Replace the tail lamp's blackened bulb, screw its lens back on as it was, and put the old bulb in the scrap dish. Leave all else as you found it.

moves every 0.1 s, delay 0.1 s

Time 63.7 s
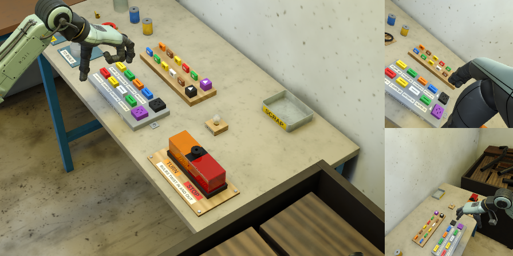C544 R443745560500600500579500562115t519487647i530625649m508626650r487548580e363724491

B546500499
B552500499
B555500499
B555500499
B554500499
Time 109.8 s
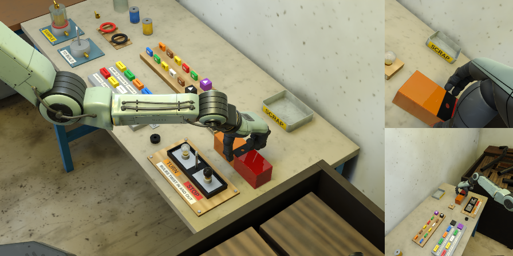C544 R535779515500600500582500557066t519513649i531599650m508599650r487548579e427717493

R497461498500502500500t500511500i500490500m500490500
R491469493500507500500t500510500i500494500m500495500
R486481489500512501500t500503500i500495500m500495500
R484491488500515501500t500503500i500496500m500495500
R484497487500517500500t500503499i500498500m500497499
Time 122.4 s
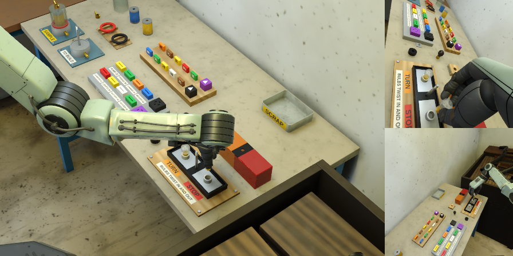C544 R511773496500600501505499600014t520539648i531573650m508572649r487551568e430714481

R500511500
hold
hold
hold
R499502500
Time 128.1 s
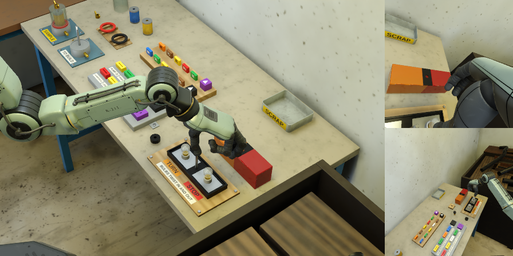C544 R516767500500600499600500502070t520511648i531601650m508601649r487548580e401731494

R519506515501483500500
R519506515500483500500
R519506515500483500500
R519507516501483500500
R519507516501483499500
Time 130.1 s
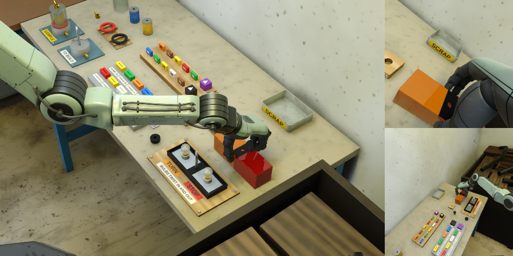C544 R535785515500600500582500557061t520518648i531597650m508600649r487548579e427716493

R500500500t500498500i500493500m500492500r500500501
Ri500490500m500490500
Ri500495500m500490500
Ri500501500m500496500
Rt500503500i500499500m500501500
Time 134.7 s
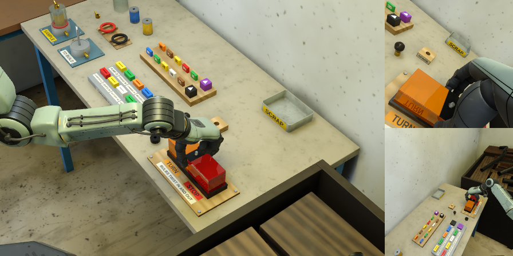C544 R504779507500600500582500558056t519515649i530590650m508591650r487552567e397733491

R495469505500498500500t501509499i500496499m500496499r500496512
R488467512500495500500t501515499i500493499m500493499r500499505
R477480522500489500500t500502500i500501500m500499500r500500503
R468495532500483501500t499500501m500502501r500500502
R463502536500481501500
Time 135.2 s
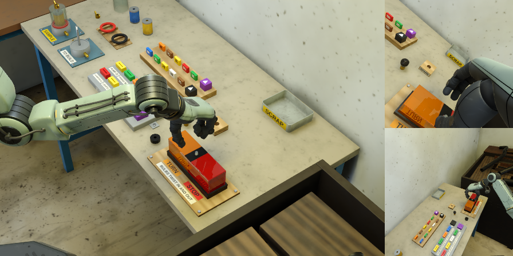C544 R498766512501600500576499565043t520524648i530586649m508587649r487549578e395733492

R463504537500481500500t500501500
R464506536500481501500
R466509533500481501500
R474520526501481501500
R482531518501481501500
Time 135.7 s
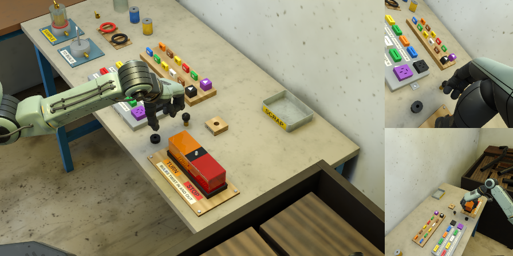C544 R478768532501600499548500587047t519523648i530589650m508590650r487548580e386736495

R492533508501485501500
R498528502500490500500
R500516500500495500500
hold
hold
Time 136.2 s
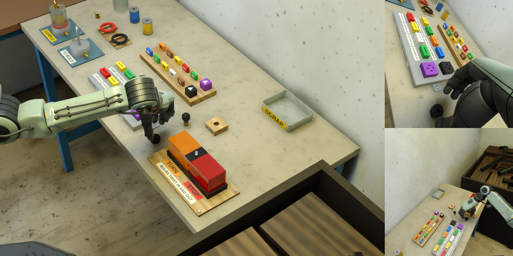C544 R474783537500600500526500597047t519523648i530589650m508590650r487548580e386735496

R499507500t500501500i500499500m500498500
R499514499t500505500i500496500m500495500
R500516499m500495500
R501514500i500496500
R500513500t500505499i500498500m500497499r500500499
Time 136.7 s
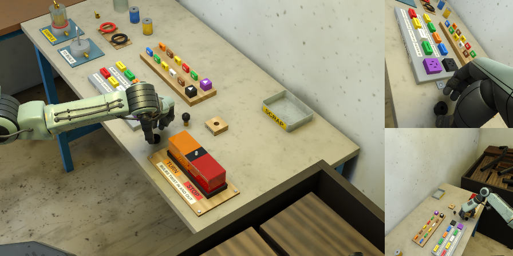C544 R473788536500600500526500597039t520527648i530586650m508585650r487548580e385736496

R499512500t500499500i501500500m500498500r500499500
R499507500t500502500i500497500m500496500r500500501
Rt500505500i500494500m500493500r500500501
Rt500509500i500491500m500491500
Rt500510500i500490500m500490500
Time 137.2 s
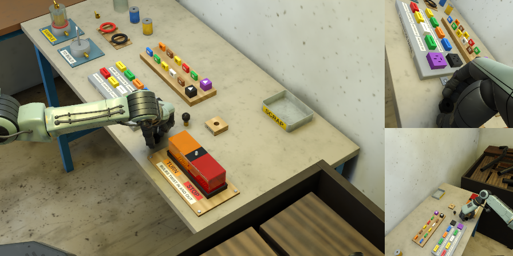C544 R473792536500600500526500597030t520531648i531581650m508579650r487548580e385736496

Rt500500501m500499500
Rt500507498i499499499m500496498r500500498
R500501500500499500500t501517495i499496498m499493496r500500496
hold
Rt501518495i499492498m500490496r500500496
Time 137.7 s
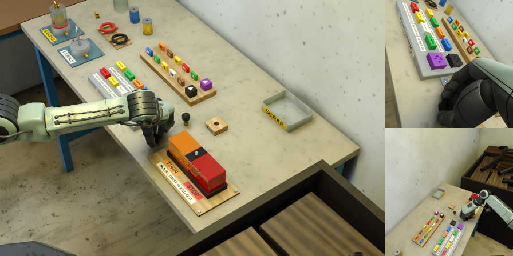C544 R473792536500600500525500597021t520535649i531576650m508575650r487548578e385736496

R500498500t501517495r500500497
R500486500500498500500r500500497
R500473500500494500500r500501497
R500460500500491500500t501518494i499492497m499489496r500501497
R501452499500489500500t501521494i498490497m499488496r500501497
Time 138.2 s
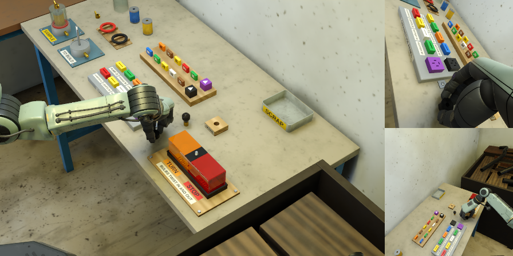C544 R473786536501600500521500598020t520536648i531575650m509575650r487549573e387735496

R507452493500487501500t501523493i498489497m499487495r500501497
R515458486500486501500t502524492m499486494
R525474475500485501500r500501498
R533489466500484501500i498489496r500502498
R537497462500484501500
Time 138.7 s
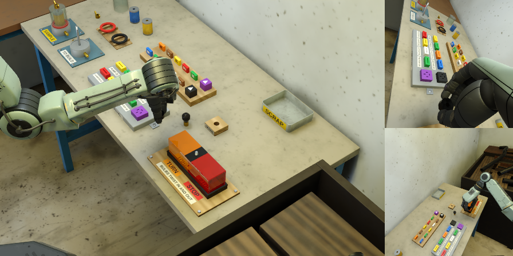C544 R481764528501600500493500600019t520536648i531575650m508575650r487551568e408728494

R537499463499485501500
R534499466499486500500
R531499468499487499500
R524502475499486499500
R515506485500484500500
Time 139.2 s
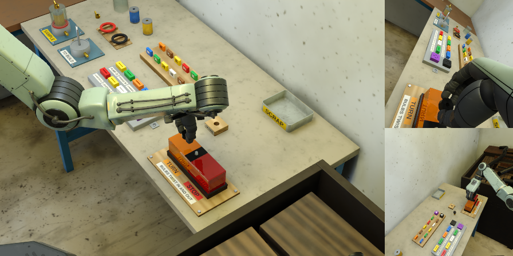C544 R499764510500600500468500595019t520536648i530575650m507574650r487552567e428716489

R507509493499483500500
R502510498499482499500t500524492
R500509501499485499500
R500507501499489500500
R500504500500493500500t501520493i499491497m500488495
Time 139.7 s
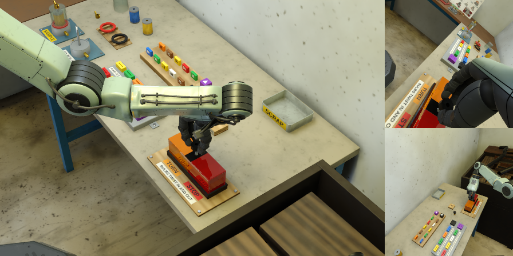C544 R503768506500600500440500580019t520536648i530575650m507574650r487552567e440705489

R500501500500497500500t500516495i499493498m500490496
hold
Rt500517495
hold
R500501500
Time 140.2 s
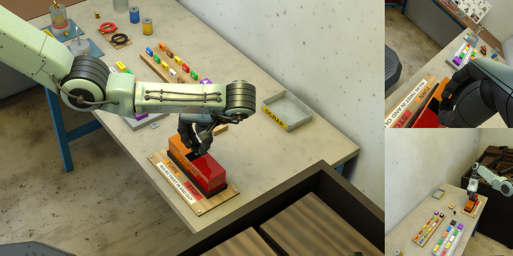C544 R503769506500600500435500576020t519535648i530575650m508575650r487552567e442703490

R500504500
R500506500
R500507500
R500505500
hold
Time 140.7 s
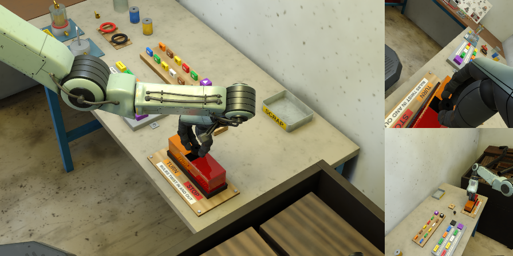C544 R503772506500600500435500576020t519535648i530575650m508575650r487552567e442702490

Rt500520495i499492498m500489496
Rt500517495i499493498m500490496
Rt500518495
R500501500500511500500t501521493i499491497m499489495
R500501500500528500500t501524493i499490497m499487495
R500501500500538499500t501525492
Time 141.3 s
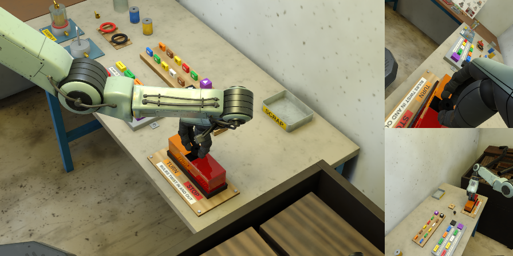C544 R503772506500600500452500587019t519536648i531575649m508574650r487552567e437708488

R500501500500542499500i498490497
R500501500500543500500m500486494
R500501500501543500500t502524492
R500501500501543499500
R500501500500542499500
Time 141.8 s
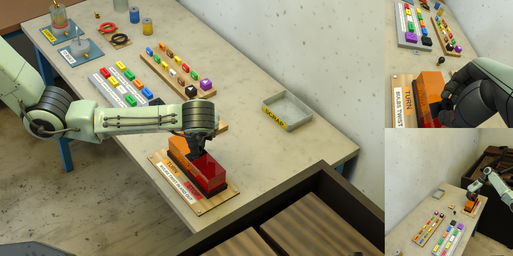C544 R503772506500600500530500595019t519536648i531575650m508575650r487552567e414725487

R500501500500540500500
R500501501500539500500
R500501501500537499500
R500500500500535499500
R500500500500534500500
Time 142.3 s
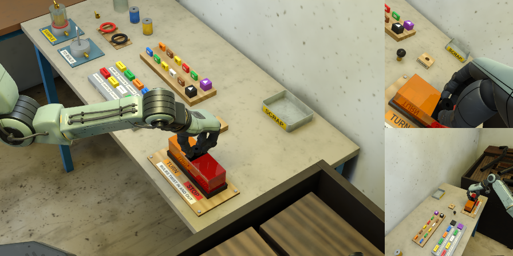C544 R503772506500600500582500557019t519536648i531575650m508575650r487552567e399732490

R500501500500532500500
R500501500499531499500
R500500500499531499500
R500500500500531500500
R500501500500530500500
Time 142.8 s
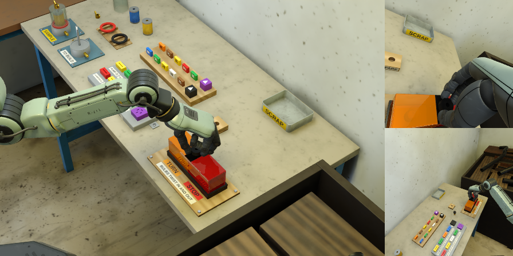C544 R503772506500600500600500499019t519536648i531575650m508575650r487552567e389735495

R500500500499530500500
R500500500500532500500
R500500500500533500500
R500500500500534501500
R500500500500536501500
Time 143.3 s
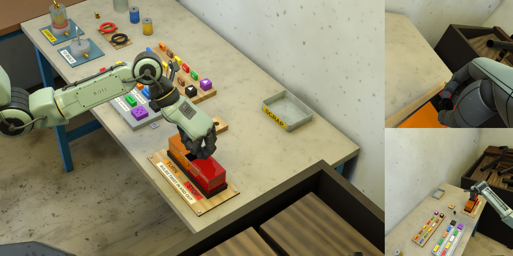C544 R503772506500600500581500442019t519536648i531575650m508575650r487552567e393734500

R500500500500537500500
R500500500500539500500
R500500500500540501500
R501500500500540501500
R500500500500540501500
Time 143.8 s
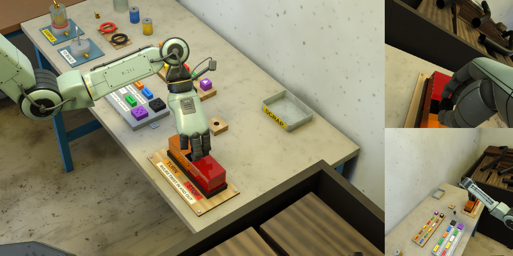C544 R503772506501600500512500401019t519536648i531575650m508575650r487552567e413724509

R500500500500528500500t503525492
R500500500500511500500
hold
Rt503524492
Rt501516495i499494498m499491496
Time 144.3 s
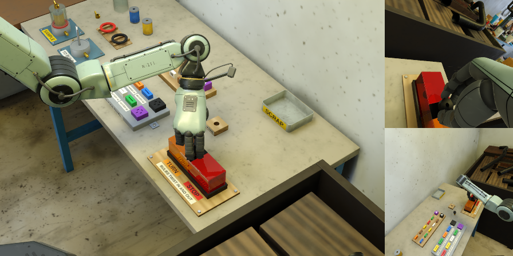C544 R503772506501600500487500401020t520535648i531575650m508574650r487552567e421719511

Rt500507498i499497499m500496498
Rt499500500i499500500m501500500
Rt500499500i500501500m500501500
hold
R500500501500488500500i500501500m500501500
R500500501500471500500t500499500i500502500m500502500
R500499500500461500500t500495500i500506500m500506500r500499502
R500499500500458500500i500507500m500508499r500498506
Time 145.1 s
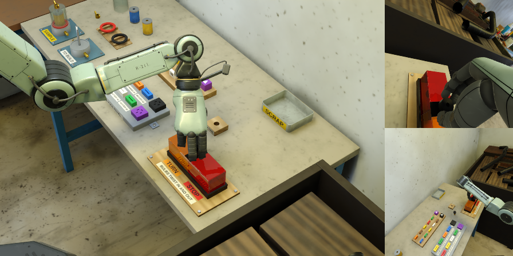C544 R503772506500600500508500400025t520533649i531578650m508577650r487552567e415723510

R500500500500459499500i500504500r500499506
R500501500500460499500t500499500m500502500r500499507
R500501499500461499500m500499500r500499506
R499500499500464499500r500498505
R499500500501467499500t500501500m500499500r500499503
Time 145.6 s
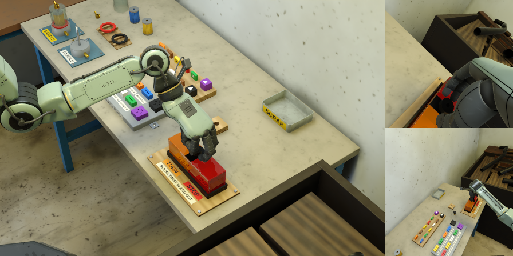C544 R503772506500600499581500441036t520528649i531584650m508584650r487549577e393733500

R500500500501468500500
R501500499500469500500r500500501
R501500499500469500500
R500501500501469500500
R500500500501470500500
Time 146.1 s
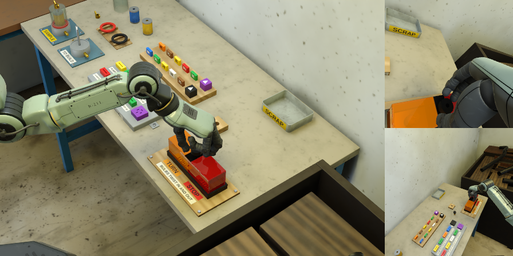C544 R503772506500600499600500493035t520529649i531584650m508583650r487548580e389735496

R500500499501470500500
R500500499501469500500
R500501500500468500500
R500500500500467500500
R500500499500466501500
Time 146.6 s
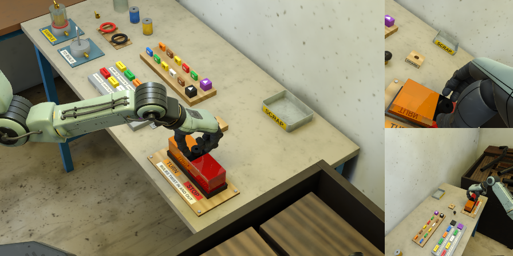C544 R503772506501600500586500551035t520529649i531584650m508583650r487548580e395733492

R500500499500464501500
R500500500500462501500
R500500500500460501500
R500500500500458501500
R500500500500457501500
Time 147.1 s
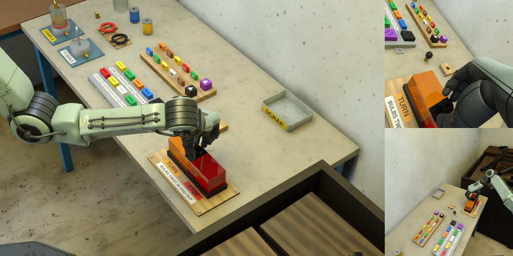C544 R503772506501600500532500595035t520529649i531584650m508583650r487548580e413725487

R500499500500464501500t500502500i500497500m500498500
R500499500500481501500t500506500i500494500m500494500
Rt500509500i500491500m500491500
R499500500t500510500i500490500m500490500
R499500501500507501500t500502500i500499500m500500499
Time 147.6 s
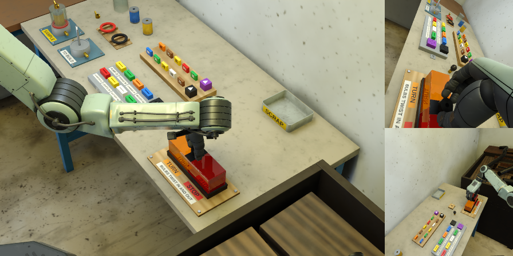C544 R503772506501600500483500598023t519534649i531577650m508576650r487548580e428716486

R500501501500524501500t501511496i499497498m500497497r500500498
R500501500500538500500t503522493i498493497m499493496r500500496
R498500500500542499500t504525491i498490496m499491496
R499499501500542499500t504523492r500500496
R500499502500540500500t505524492i498488496m500490496r500500497
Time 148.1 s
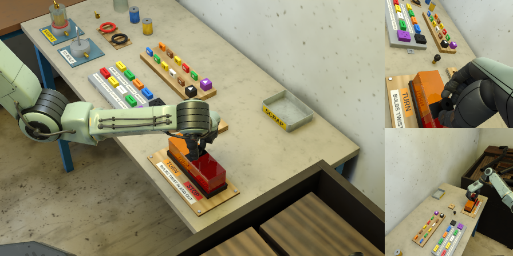C544 R503772506500600500531500595020t518536648i531576650m507575648r487549576e414725487

R500499502500538500500t505523493m500490497r500500497
R500499502500536499500r500501497
R500499501500535499500
R500499501500534499500t505524492r500501497
R500499502500532499500
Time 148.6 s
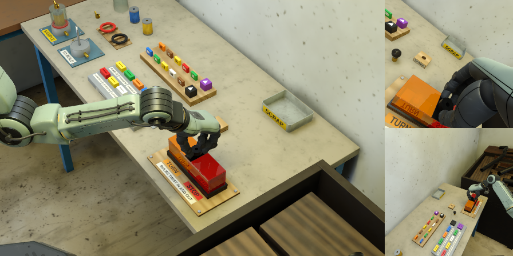C544 R503772506499600500589500545020t518536648i531576649m508575649r487550571e393734492

R500499502499531499500r500501497
R501499501499531500500
R501499501500531500500
R501499501500531499500
R501499501500531499500
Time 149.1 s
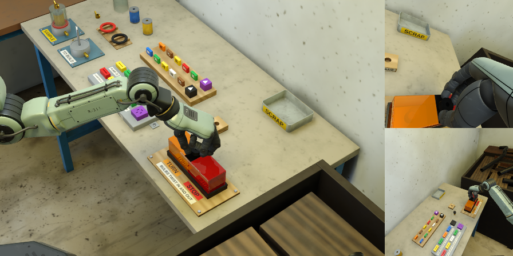C544 R503772506500600500600500493020t518536648i531576649m508575649r487551568e389735495

R501499501499532500500
R501499501499533500500
R501499501500535500500
R501499501500537500500
R501499501500539501500t506524492m500490496r500501500
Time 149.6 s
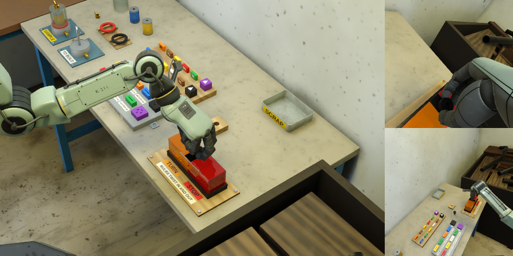C544 R503772506501600501577500436020t518536648i531576649m508575649r487551568e395733501

R501499501500541501500
R501499500499542501500
R501499500499542501500
R501499500500539500500
R501498500500525500500
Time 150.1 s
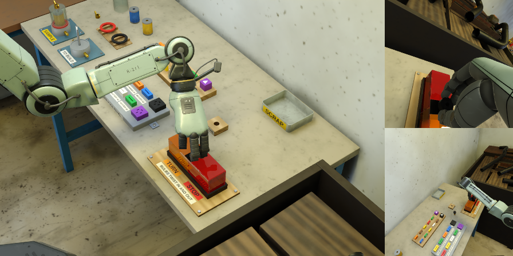C544 R503772506501600500502500400020t519536648i531576649m508574649r487552568e418721510

hold
R501498500500502501500
hold
Rt504522493m500492497
Rt503514496i499493498m500495498
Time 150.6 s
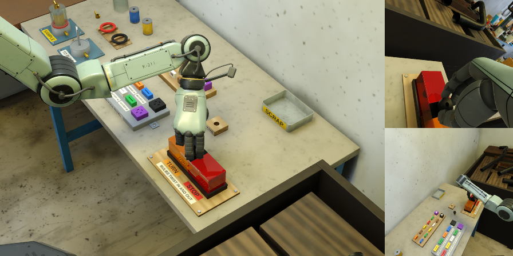C544 R503772506500600500487500401020t520536648i531576649m508574649r487552568e421719511

R500499500t501505499i499497499m500498499
Rt501500500i500501500m499500500
Rt501500500m500501500
R501500500500498500500t501500500i500501500
R500500500500484500500m500501500
R500500500500468499500t500498500i500502500m500502500
R499500500500461499500t500495500i500505500m500506500r500499503
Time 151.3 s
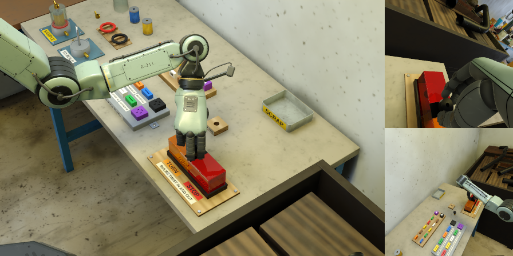C544 R503772506499600500497500400024t520534649i531578650m508577649r487552568e418721511

R499500500500459500500t499494500m501507500r500499506
R500500499500459500500t500497500m501504500r500499506
R500501499500460499500r500499506
R499501500500462499500t500501500r500498505
R499500500500465499500r500498505
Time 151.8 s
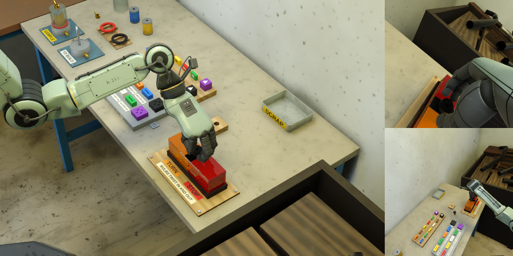C544 R503772506499600500573500432035t520528649i531583650m509584649r487550576e395733501

R500500499500466499500r500499503
R500501500501468500500
R500501500501469500500
R500501499501469500500
R500500499501470500500
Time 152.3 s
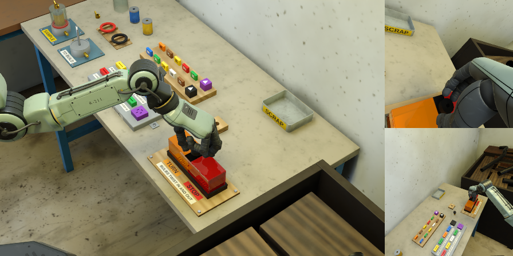C544 R503772506500600499599500483035t519529649i531583650m509583649r487548580e390735496

R500500500501470499500
R500500500500469500500
R500501499500469500500
R500501499501468500500
R500500500500467501500
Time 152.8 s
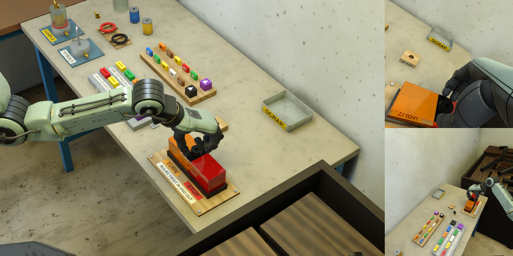C544 R503772506501600499591500542035t519529649i531583650m509583649r487548580e393734492

R500500500500465501500
R500500500500464501500
R500500500500462501500
R500500499500459501500
R500500499500458501500
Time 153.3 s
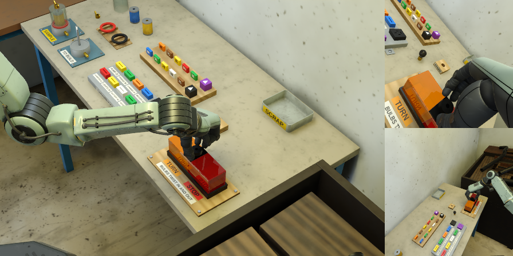C544 R503772506501600499544500590035t519529649i531583650m509583649r487548580e409727488

R500499500500458501500
R500499501500467501500t500503500i500497500m500498500
R500499501500485501500t500507500i500494500m500494500
R499500500t500510500i500491500m500491500
Rt500501500i500490500m500490500
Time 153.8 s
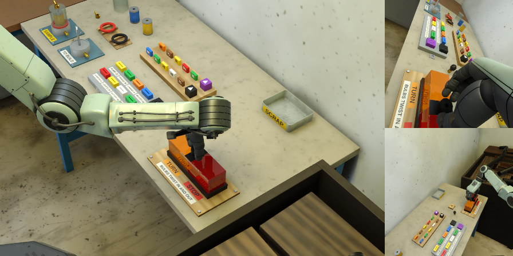C544 R503772506501600500483500599027t519533649i531578650m509579649r487548580e428716486

R499500500500509500500t500502499i499500500m500501500
R500501500500527500500t502512496i499498498m499499498r500500498
R500501499500539500500t503523493i498494497m499495496r500500496
R499500500500543500500t503525492i498490496m499491496
R499499502500542500500i498489497r500500496
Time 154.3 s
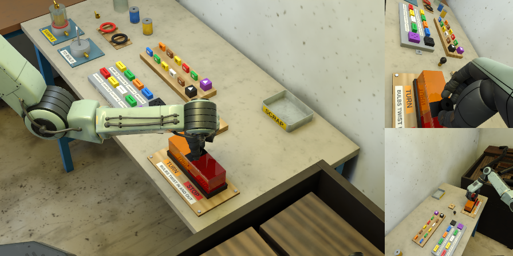C544 R503772506500600500518500598021t519536648i531576649m508576649r487548577e418723486

R500499502500540500500i498488497m500490497r500500497
R500499502500538499500r500500497
R500499501500536499500r500501497
R500499501500534499500r500501497
R500499501500533499500
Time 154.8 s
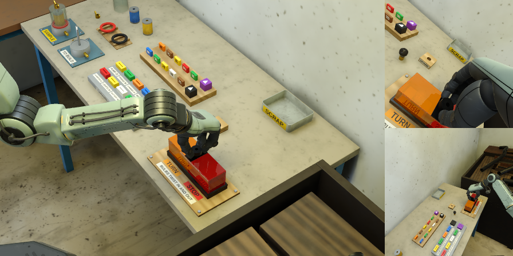C544 R503772506499600500580500560020t518536648i530576650m508576649r487549572e398732491

R500499501500532499500r500501497
R500500501500532500500
R501499501499531500500
R501499501499531500500r500502499
R501499501500531499500
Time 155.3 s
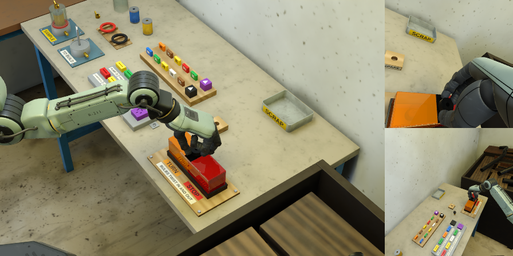C544 R503772506500600500600500503020t519536648i530576650m508576649r487550568e389735495

R500499501500531499500
R501499501499533500500
R501499501499534501500
R501499501500535500500
R501499500500537500500
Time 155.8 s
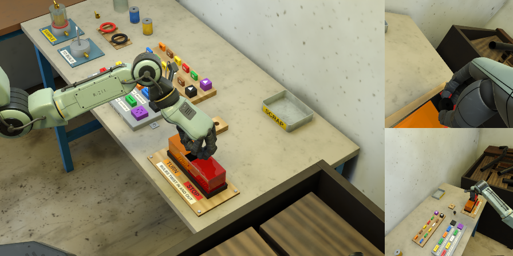C544 R503772506500600500583500444020t519536648i530576650m508576649r487552567e393733500

R501499500500539501500
R501499501499541501500
R501499500499542501500
R500499500500542501500
R500499500500538500500
